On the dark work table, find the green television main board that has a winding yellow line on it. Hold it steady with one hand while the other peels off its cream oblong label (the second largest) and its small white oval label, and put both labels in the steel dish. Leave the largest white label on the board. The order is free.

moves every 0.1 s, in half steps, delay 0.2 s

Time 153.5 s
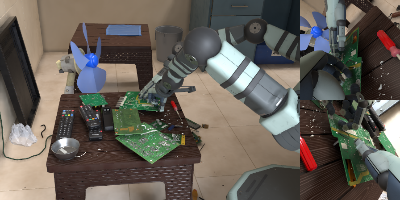C528 R513660556503600497414501449025t547587562i522621581m504629585r485622582e597589554 L508656525493600505543508410007t514475590i515446592m505463562r492466555e530567445

L502492499497526505500
L500494500495532505500
L500496500495532505500
L502498499496530507500
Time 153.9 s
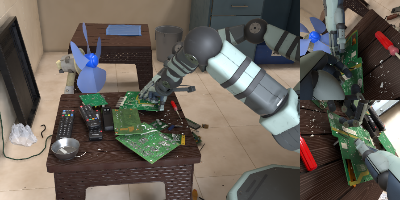C528 R513660556503600496414501449025t547587562i522621581m504629585r485622582e598589554 L508655525492600505534507406008t514475591i515446592m505463562r492466555e530566443

L502498499496532507500
L502498499496532507500
L502500499496532507500
L504502499496530507500
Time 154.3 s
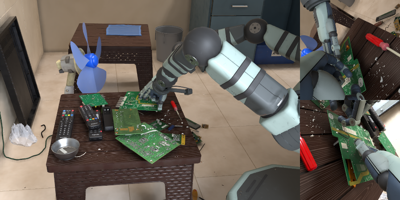C528 R513660556503600496414501449025t547587562i522621581m504629585r485622582e598589554 L508654525487599504508505400008t514475591i515446592m505463562r492466555e530567443

L502502499498530507500
L502502499498530507500
L502504499498528507500
Rm501480517 L502502499499518504500
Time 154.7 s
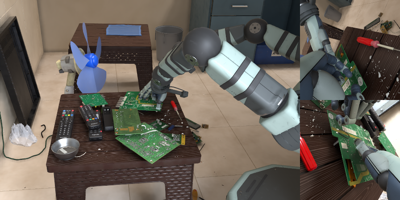C528 R513660556503600496414501449025t547587562i522621581m504629585r485622582e598589554 L509654525483598505486502401008t514475591i515446592m505463562r492466555e530567443

hold
hold
L500502500
L501506498
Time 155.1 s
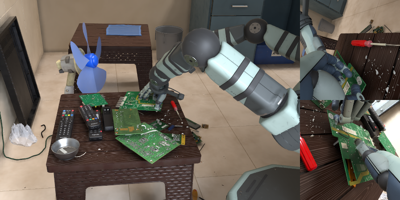C528 R513660556503600497414501449025t547587562i522621581m504629585r485622582e598589554 L509654525481598506475501403008t514475591i515446592m505463562r492466555e529567443

Rm500480517 L501510498
L501512498
L500512500
L500510500
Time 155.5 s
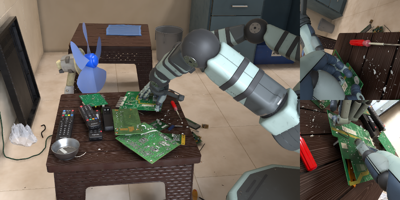C528 R513660556503600496414501449025t547587562i522621581m504629585r485622582e598589554 L509656524481598506475501403008t514475591i515446592m505463562r492466555e529568443

L501512498
L501514498t500499500i500499500
L501512498498500501500
hold
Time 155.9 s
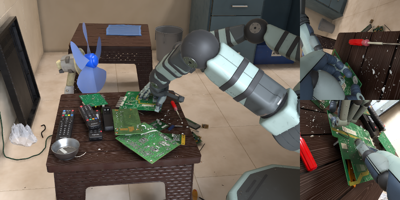C528 R513660556503600497414501449025t547587562i522621581m503629586r485622582e597589554 L509656524481598506476502403007t514475590i515447591m505463562r492466555e529569444

hold
Lt500498501i500502501
Lt500496501i500503501
Li500504501
hold
Lt501502500i500499501
